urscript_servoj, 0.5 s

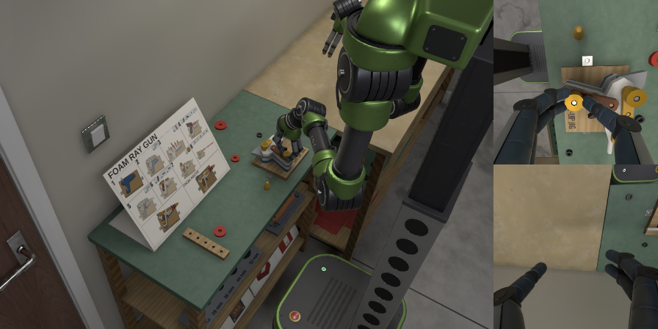R joints 27 -4 128 -32 -86 -127, 421 -459 298, 23 -11 -97, -7 99 -13, 86, tips 0 -52 145, 12 52 147, -12 51 146. L joints -50 -5 97 -29 -65 -131, 371 -53 92, -2 2 -100, 99 -12 -2, 17, tips 0 17 145, 12 -16 146, -12 -19 146. Torso joints 828. Base. Camera -116 1025 1281, 35 -59 -73, -84 -54 3
servoj([0.4726, -0.0665, 2.2370, -0.5664, -1.5064, -2.2095]) # right
rq_move(80) # right
set_thumb([0.000, -0.052, 0.145]) # right
set_index([0.012, 0.052, 0.147]) # right
set_middle([-0.012, 0.051, 0.146]) # right
servoj([-0.8780, -0.0852, 1.6900, -0.5051, -1.1351, -2.2837]) # left
rq_move(220) # left
set_thumb([0.000, 0.017, 0.145]) # left
set_index([0.012, -0.016, 0.146]) # left
set_middle([-0.012, -0.019, 0.146]) # left
set_torso([0.828])
set_base([0.000, 0.000, 0.0000])

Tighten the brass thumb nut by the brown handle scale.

servoj([0.4736, -0.0664, 2.2364, -0.5659, -1.5055, -2.2098]) # right
set_index([0.012, 0.051, 0.147]) # right
servoj([-0.8030, -0.1314, 1.7336, -0.1653, -0.9258, -2.9007]) # left
rq_move(250) # left
set_thumb([0.000, 0.004, 0.140]) # left
set_index([0.012, -0.007, 0.143]) # left
set_middle([-0.012, -0.006, 0.142]) # left
set_base([0.000, 0.000, -0.0003])
